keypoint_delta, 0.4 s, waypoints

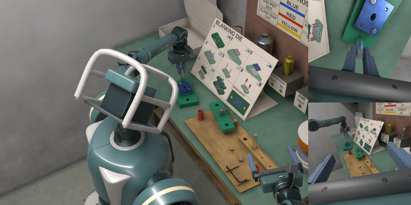R 266 939 761, -8 7 99, 99 -11 8, 110. L 26 1173 1499, 0 100 0, -92 0 -38, 15. Base. Camera 1275, -6 67 74, 100 9 0

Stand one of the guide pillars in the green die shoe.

R501500503500500499499500501 L501531501508500504480501493 B500500500
